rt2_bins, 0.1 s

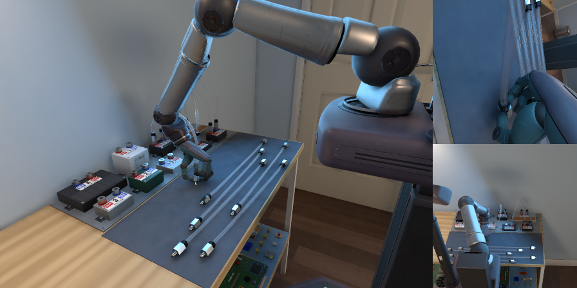R 497 71 4, -8 40 -91, -82 -55 -17, 6, tips 19 31 107, 18 60 107, 7 44 71, -10 40 63, -21 39 57. Base. Camera 85 650 451, 46 -79 -40, -87 -49 -3

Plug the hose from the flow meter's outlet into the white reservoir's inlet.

0 128 128 132 128 128 128 255 128 128 128 128 128 128 128 128 128 128 128 128 128 128 127 128 128 128
